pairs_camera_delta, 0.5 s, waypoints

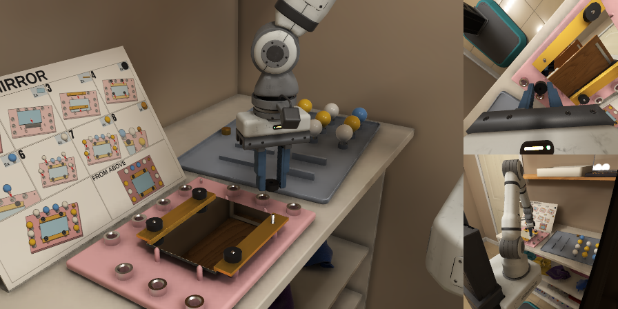R 66 45 823, 0 91 41, -96 12 -25, 26. Base. Camera 475, 0 -91 -41

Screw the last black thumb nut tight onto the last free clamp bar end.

position x=+0 y=+33 z=-40 rotation rx=-0.3 ry=-5.8 rz=-2.6 grip=-26 | base forward=+0 left=+0 turn_left=+0.0
